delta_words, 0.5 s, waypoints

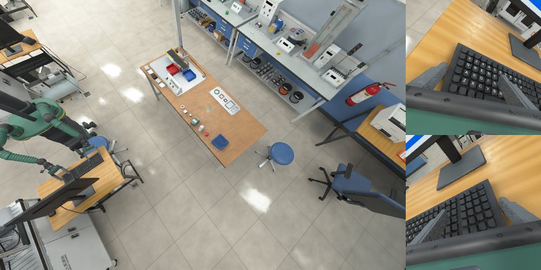R -1486 1644 78, 66 51 -55, -74 30 -60, 110. L -1221 1644 300, 39 54 -74, -74 -30 -61, 110. Base. Camera 2434, 4 94 34, 100 -4 0

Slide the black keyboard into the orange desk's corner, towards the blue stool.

R right 18 away 24 tipaway 0 L right 15 down 1 away 17 tipaway 0 B500500500
